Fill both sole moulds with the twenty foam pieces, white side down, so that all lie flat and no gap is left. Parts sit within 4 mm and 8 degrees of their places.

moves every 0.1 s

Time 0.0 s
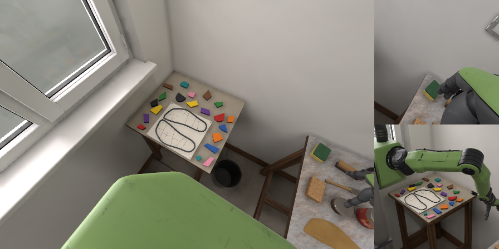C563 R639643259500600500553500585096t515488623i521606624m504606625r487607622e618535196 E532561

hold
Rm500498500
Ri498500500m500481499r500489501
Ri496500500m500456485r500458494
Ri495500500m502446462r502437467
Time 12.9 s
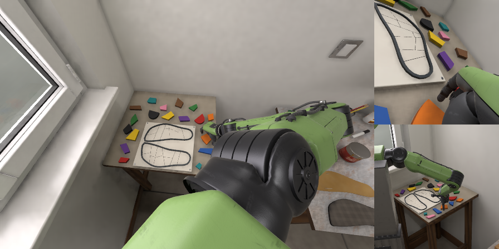C557 R525680346501600501439499579051t515502624i515592625m506544574r490540566e589583303 E451556

R500502500e500501502
R500503500e500501503
R500504500e500503502
R500504500e500504500
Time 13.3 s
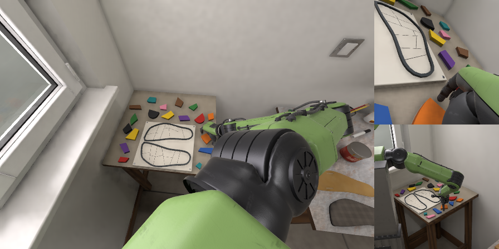C557 R525680346501600501439499579051t515502624i515592625m506544574r490540566e589582304 E451556

R500504500e500504500
R500504500e500505500
R500505500e500505500
R499505500e500505500
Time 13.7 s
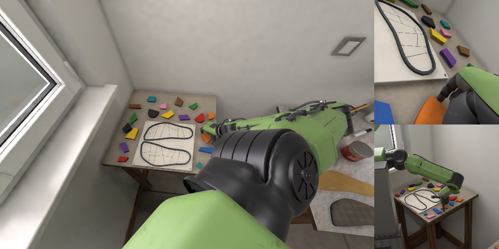C557 R525680347500600501439499579051t515501624i515592625m506544574r490540566e589582304 E451555

R500500500e500500499
hold
hold
hold
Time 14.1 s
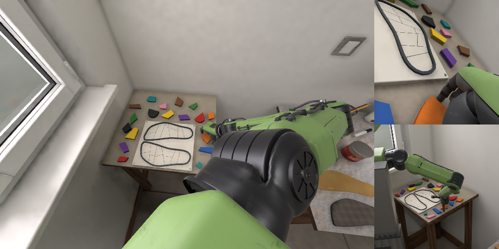C557 R525680346501600501439500579051t515502624i515592625m506544574r490540566e589582304 E451555

hold
R499497502
R499495503499499501500
R499496502
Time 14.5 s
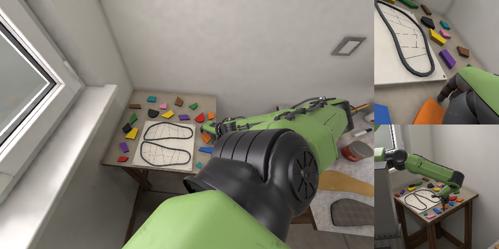C557 R525679347500600500438500579051t515502624i515592625m506544574r490540566e589580306 E451556

hold
hold
Rt500504500i500495500
R500500500t500505500i500494500
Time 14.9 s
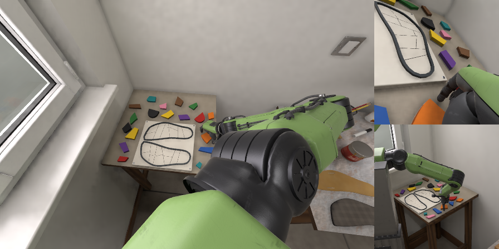C557 R525678347500600500438500578049t515503624i515591625m506544574r490540566e589579307 E451556

Rt500505500i500494500
Rt500505500i500494500
Rt500504500i500494500
Rt500504500i500495500
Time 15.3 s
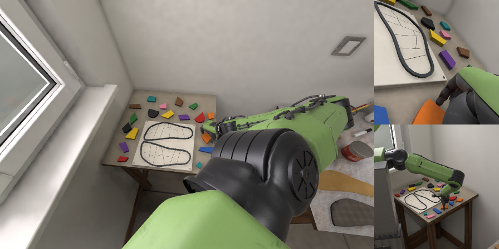C557 R525678347500600500438500578039t515509624i515582625m506544574r490540566e589579306 E451556

Rt500504500i500495500
Rt500504500i500495500
Rt500503500i500495500
Rt500504500i500496500
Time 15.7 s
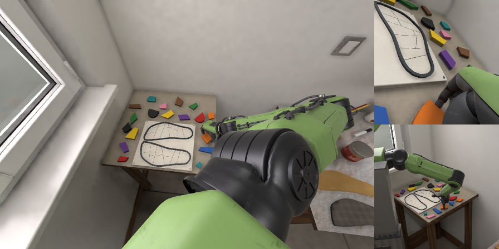C557 R525678347500600500438500578032t515513624i515576625m506544574r490540566e589580306 E451556

Rt500504500i500495500
Rt500501500i500499500
Rt500502500i500498500m500500498r500501498
Rt500503500i500497500m500500497
Rr500500497
Ri500496500m500500498r500500498
Ri500496499
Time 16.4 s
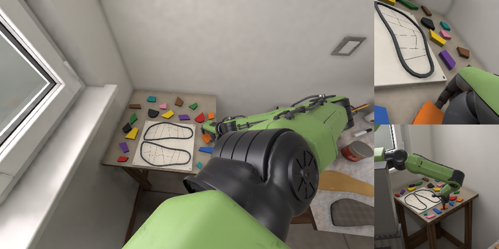C557 R525678347500600500438500578029t515515625i515575626m506544571r490540563e589579307 E451556

R500499500t500503499
R501496501499501498500
R501491501499501497500
R499486500498501495500
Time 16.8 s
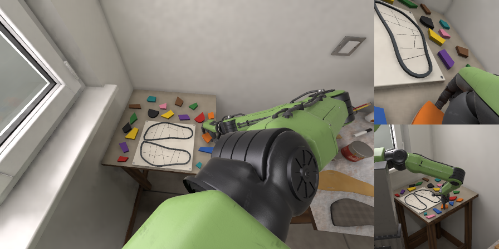C557 R525677348502600499439502579029t515515624i515574625m506544571r490541563e588576310 E451556

R498483499498502493500
R497483499500503492500
R497485499502504492500
R499491499502503495500
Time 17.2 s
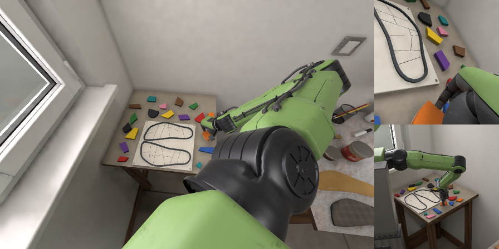C557 R525670347514599499443509582029t515515624i515574625m506544571r490541563e581564322 E451556

hold
hold
hold
B500500501
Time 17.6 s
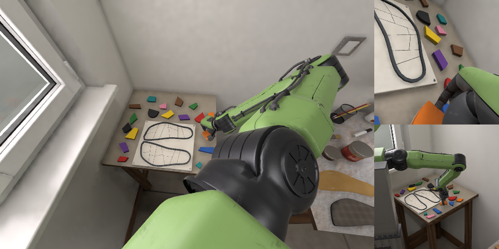C557 R524669347515599499444509582029t515515624i515574625m506544571r490541563e580563323 E451556

B500500508
B500500520
R499499500 B500500535
B500500548
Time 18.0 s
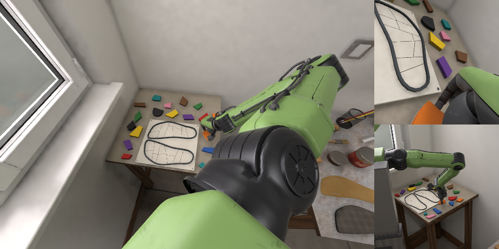C557 R524669348515599499444509582029t515515624i515574625m506544571r490541563e579563324 E451556

B500500559
B500500566
R499499499 B500500570
B500500572
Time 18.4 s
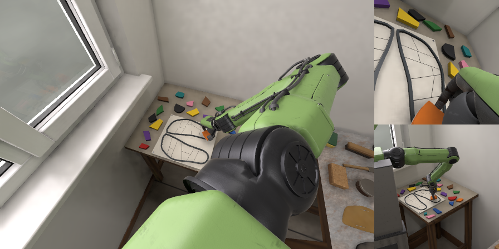C557 R524669347515599499444509582029t515515624i515574625m506544571r490541563e577563326 E451555

B500500571
B500500566
R500500500 B500500559
B500500549
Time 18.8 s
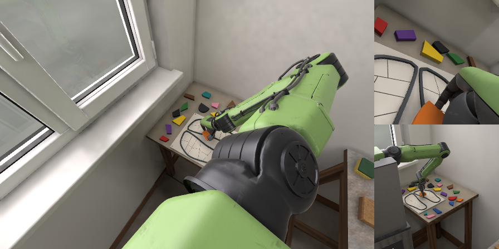C557 R524669347515599499444509582029t515515624i515574625m506544571r490541563e580562324 E451556

B500500537
B500500523
R501501500 B500500509
hold
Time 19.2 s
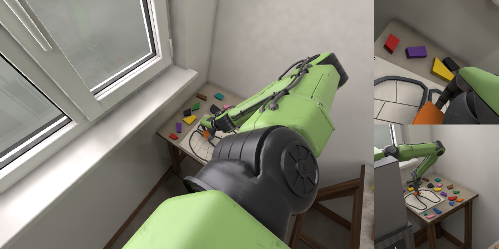C557 R525669347515599499444509582029t515515624i515574625m506544571r490541563e580563324 E451556

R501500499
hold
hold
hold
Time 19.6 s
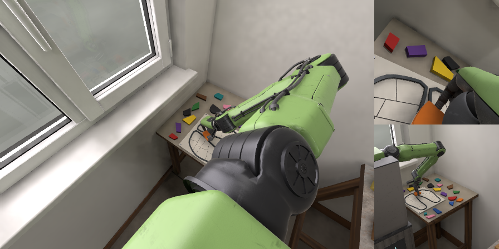C557 R525669347515599499444509582029t515515624i515574625m506544571r490541563e580563324 E451556

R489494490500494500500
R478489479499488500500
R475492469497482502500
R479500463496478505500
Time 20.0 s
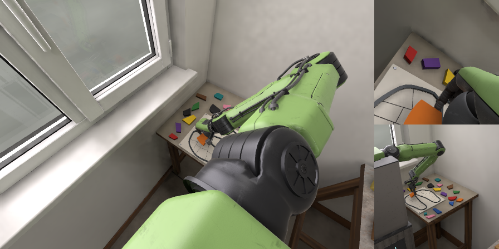C557 R517666339514599500431510571027t515516624i515572625m506544571r490541563e580563324 E451556

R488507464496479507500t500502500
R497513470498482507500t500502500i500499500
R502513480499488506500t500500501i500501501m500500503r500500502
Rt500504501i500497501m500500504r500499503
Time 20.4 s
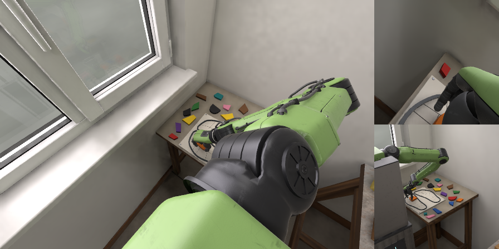C557 R514670327505600499414505551024t515518624i515572625m506544571r490541563e588572312 E451556

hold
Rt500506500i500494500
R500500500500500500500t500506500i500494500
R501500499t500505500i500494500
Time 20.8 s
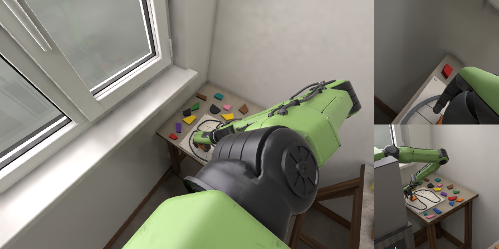C557 R514671326504600499413504550016t515524625i515566626m506544574r490540566e588572311 E451555

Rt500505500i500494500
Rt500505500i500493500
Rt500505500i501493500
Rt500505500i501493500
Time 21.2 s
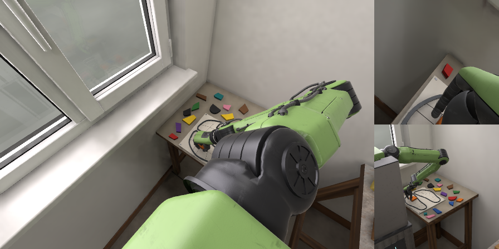C557 R514671326504600499413504550006t515530625i516558626m506544574r490540566e588572311 E451556

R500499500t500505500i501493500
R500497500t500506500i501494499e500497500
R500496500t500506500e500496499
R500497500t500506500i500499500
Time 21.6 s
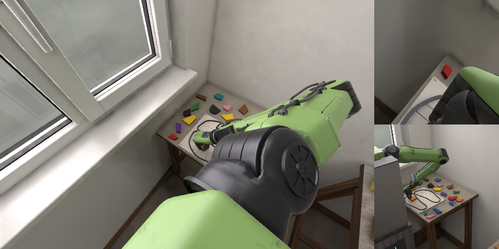C557 R514671326504600499413504550000t515537625i517550625m506544574r490540566e588572311 E451555

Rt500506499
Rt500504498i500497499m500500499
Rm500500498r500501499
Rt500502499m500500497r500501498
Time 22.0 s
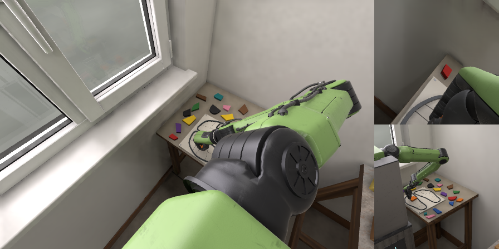C557 R514671326504600499413504550000t515539624i517551626m506544574r490540566e588572311 E451556

R500499501500501499500
R503496510500506496500t500495500i499506501m500500499
R506493519500512494500t500481501i498522502m500500502r500500501
R509495523500514493500t500472500i498532500m500500503r500500502
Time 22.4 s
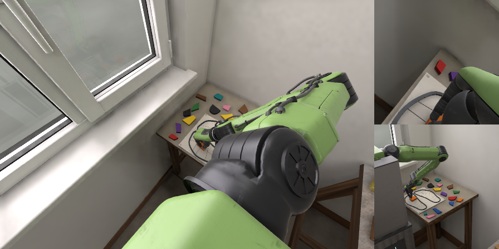C557 R516669330509600498419509558004t515532625i516558627m506544572r490541564e585568317 E451556

R511498521500513494500t500477500i499527499m500500502
R508500512501508497500t500487499m500500501
R503499503501503499500
hold
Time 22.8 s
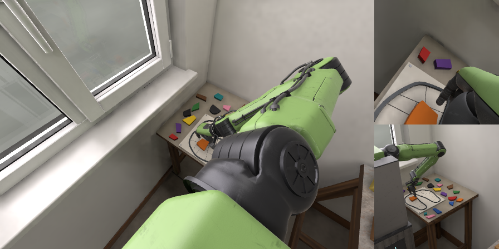C557 R519669336514599497428513568040t515509624i515585626m506544574r490541566e581564322 E451555

hold
R499508501500498505500
R497515501500496511500
R499515500501497510500
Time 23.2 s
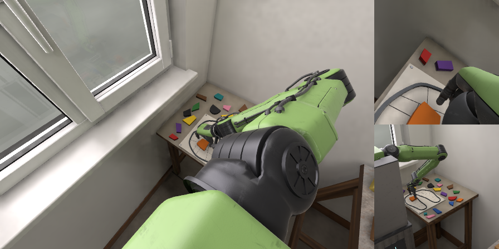C557 R519672336507600497425507566040t515509624i515585626m506544574r490541566e586570315 E451555

R500512499503499507500
R499507499
hold
hold
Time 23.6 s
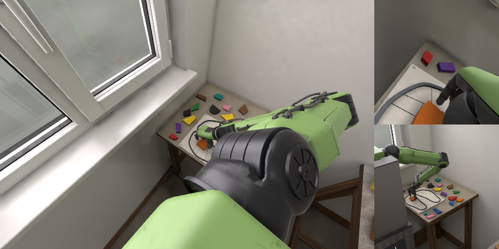C557 R518675336501600500424501565040t515509624i515585626m506544574r490541566e589577307 E451556

Rt500506500i500497500
Rt500507500i500496500
R500500500i500496500
Rt500504500i500495500
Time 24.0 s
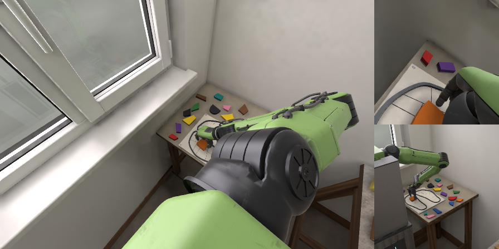C557 R518675336501600500424501565033t515515624i515581626m506544574r490541566e589577307 E451556

Rt500503500i500495500
Rt500503500i500495500
Rt500503500i500494500
Rt501500500i500498500
Rt501502500i501497500m500500498r500500499
Rt501504499i501496499m500500497r500500498
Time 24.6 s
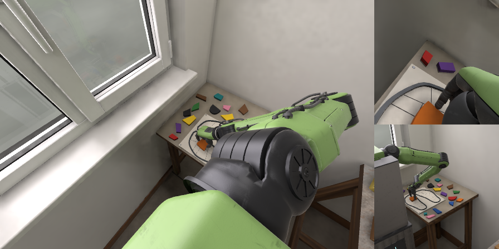C557 R518675336501600500424501565028t515517624i515576626m506544574r490541565e589577307 E451556

hold
Rt500504500m500500498r500500498
Rt500503500i500497500
hold
R500497499499500499500
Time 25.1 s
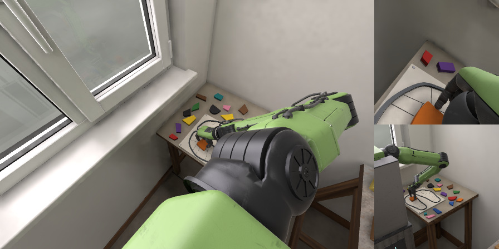C557 R518675336501600500424501565026t515518624i515575626m506544571r490541563e589577307 E451556

R499494499499499498500
R493488494499496497500i500497500
R488485488500492496500t500502500i500497500
R490490482500489497500m500500504r500499503
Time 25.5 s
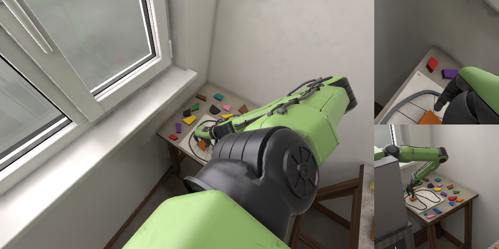C557 R515670332506600499419505558021t515521624i515571625m506544571r490541563e587571314 E451556

R495496486500492499500t500503500i500495500
Rt500504500i500495500
Ri500495500
Rt500503500i500495500
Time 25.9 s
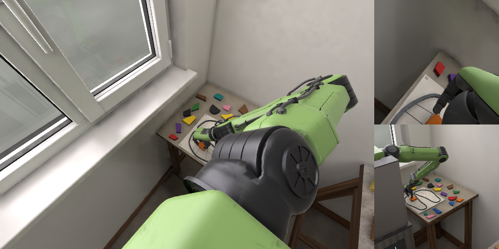C557 R514670330506600500416506554015t516525624i516566626m506544574r490540566e586570314 E451556

Rt500503500i500495500
Rt499503500i500495500
Rt499504500i500494500
Rt500504500i501494500
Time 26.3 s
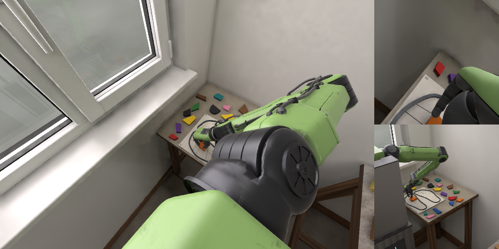C557 R514670330506600499416506554007t515529624i516559626m506544574r490540566e586570315 E451556

Rt500504500i501494500
Rt500504500i501494500
Rt500504500i500494499
Rt500504500i500496499
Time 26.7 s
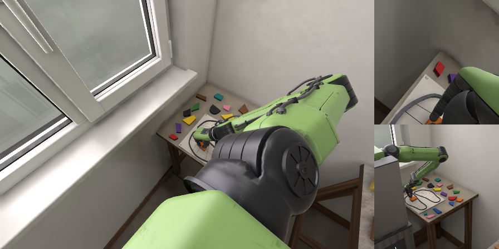C557 R514670330506600499416506554000t515534624i517551625m506544574r490540566e586570315 E451556

Rt500504500
R500498500t500504500
R500494500t500504500e500495500
R500492499t500504500e500493499
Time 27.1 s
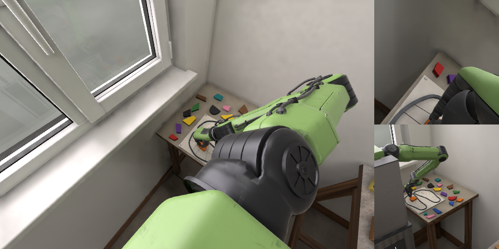C557 R514670330506600499416506554000t515538624i517551625m506544574r490540566e586571314 E451556

R500495499t500505500e500495499
Rt500501500
Rt500503499i500496499m500500498r500501499
Rt500503499i501496499m500500497r500501498
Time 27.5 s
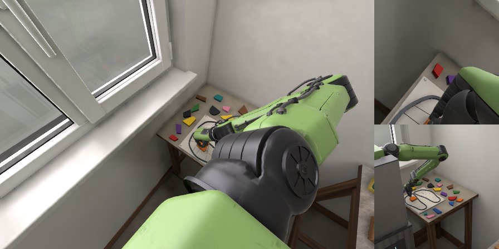C557 R514670330506600499416506554000t515539625i517552626m506544573r490540565e586570314 E451556

Rm500500497r500501498
Rr500500498
R503501505500504499500t500498500i499503501r500500499
R509502510499508497500t500484501i498518502m500500502r500500501
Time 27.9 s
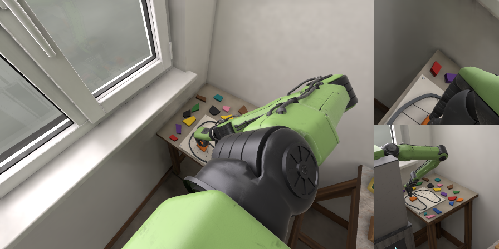C557 R515670331507600499418506556000t515539625i517552626m506544571r490541563e586570315 E451556

R511503512499509497500t500473500i498528501m500500503r500500503
R511503512499509497500t500474499i499528498
R507501507500506498500i500518498
hold
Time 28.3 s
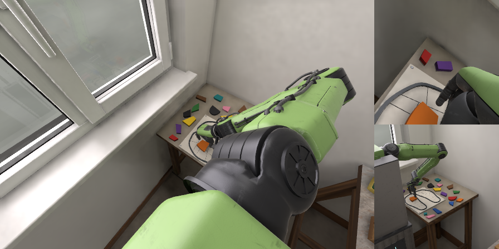C557 R520671335511599497426510566038t515510624i515584625m506544574r490541566e585568317 E451555

R500500500
hold
hold
R499505500501500503500
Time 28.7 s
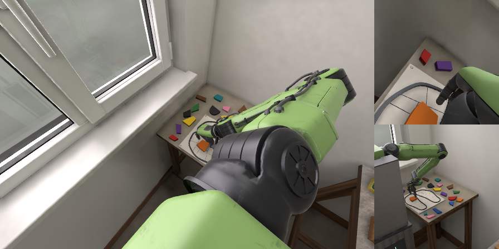C557 R520671335511599497425510566040t515509624i515585625m506544574r490541566e585568317 E451556

R498512500503499507500
R499515499504499507500
R499513499504500505500
R499508499
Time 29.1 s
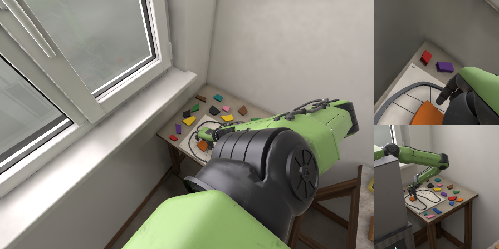C557 R519677336502600502425500566040t515509624i515585625m506544574r490541566e590580304 E451556

R499504500
hold
Rt500504500i500498500
Rt500506500i500495500
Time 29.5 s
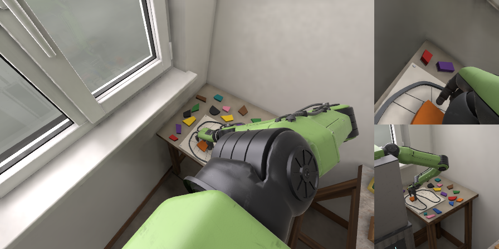C557 R519678335501600503425499566039t515510624i515585625m506544574r490541566e591582301 E451556

hold
Rt500504500i500495500
Rt500503500i500495500
Rt500503500i500495500
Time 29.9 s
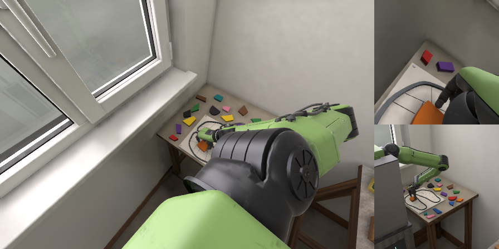C557 R519678335501600503425499566029t515516624i515577625m506544574r490541566e591582302 E451556

Rt500503500i500495500
Rt500504500i500495500
Rt500501500i500498500
Rt500502500i500497499m500500499r500500499
Rt500503500i500496499m500500498r500500498
Rm500500497r500500497
hold
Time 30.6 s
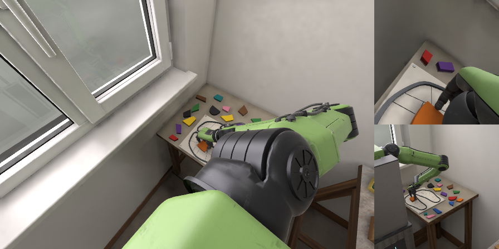C557 R519677335501600503425499566027t515517624i515574625m506544571r490541563e591582302 E451556

hold
R498495499499499499500m500500499
R496489496498497498500
R490484486498490497500t500502500i500498500
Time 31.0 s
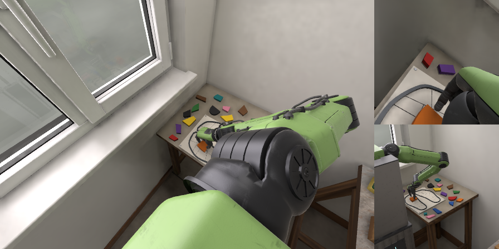C557 R517674334503600501422502563023t515520624i515572625m506544570r490541563e590578305 E451556

R485483476499485498500t500502500i500498500
R492494476500486500500t500505500i500497501m500500504r500499503
R500502487501492501500i500497501
R502502496t500505500i500496500
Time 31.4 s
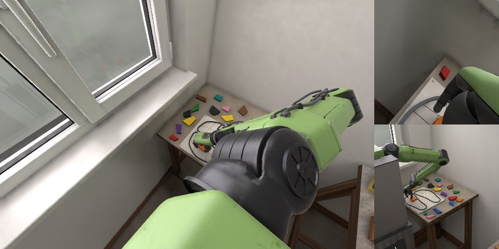C557 R515672326504600502413502549017t515524624i515569626m506544574r490540565e590575308 E451556

Rt500504500i500494500
Rt500504500i500494500
R499500500500500500500t500504500i500494500
Rt500504500i501494500
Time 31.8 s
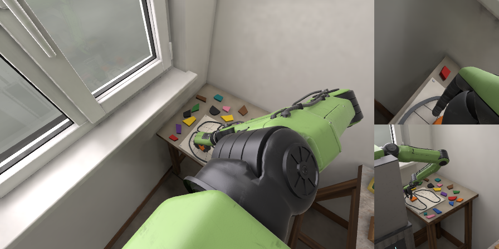C557 R515672326504600502413502549009t515529624i515562626m506544574r490540566e590575307 E451555

Rt500504500i501494500
Rt500504500i501494500
Rt500505500i500494500
Rt500505500i501494499
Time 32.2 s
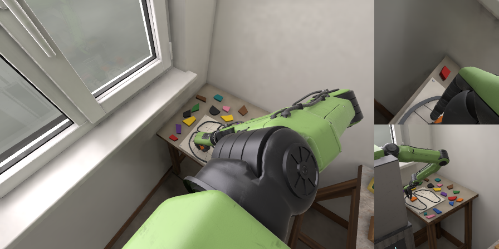C557 R515672326504600502413502549000t515534624i516554626m506544574r490540566e590575307 E451556

Rt500505500
R503499505499503498500t500494500i499512500
R507497514498510496500t500484500i498522500
R510497520497514495500t500476500i498528500
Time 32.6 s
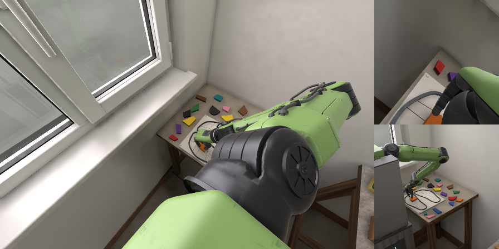C557 R517671330507600499418506557015t515526625i515568626m506544574r490540566e588573311 E451556

R510498520498514495500t500479500i499522500
R508499515499510497500
R504499506
R501499501500501499500
